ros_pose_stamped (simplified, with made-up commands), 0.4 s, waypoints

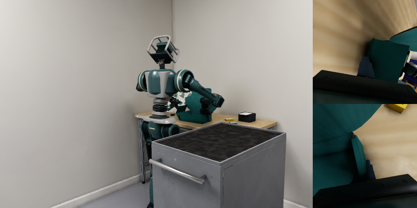R 502 -132 22, 35 2 -94, 4 -100 -1, 9. L 479 187 74, 26 -51 -82, 4 -84 54, 0. Base. Camera -1515 -1425 533, 71 69 -14, 70 -72 -3
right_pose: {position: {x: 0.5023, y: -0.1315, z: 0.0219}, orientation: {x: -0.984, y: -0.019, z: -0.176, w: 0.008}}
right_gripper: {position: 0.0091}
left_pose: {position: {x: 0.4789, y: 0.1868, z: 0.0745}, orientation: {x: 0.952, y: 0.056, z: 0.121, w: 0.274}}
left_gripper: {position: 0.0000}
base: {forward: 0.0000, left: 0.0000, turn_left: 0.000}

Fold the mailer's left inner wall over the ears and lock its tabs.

right_pose: {position: {x: 0.5023, y: -0.1317, z: 0.0096}, orientation: {x: -0.981, y: -0.022, z: -0.190, w: 0.008}}
right_gripper: {position: 0.0000}
left_pose: {position: {x: 0.4834, y: 0.1673, z: 0.0830}, orientation: {x: 0.912, y: 0.085, z: 0.178, w: 0.360}}
left_gripper: {position: 0.0007}
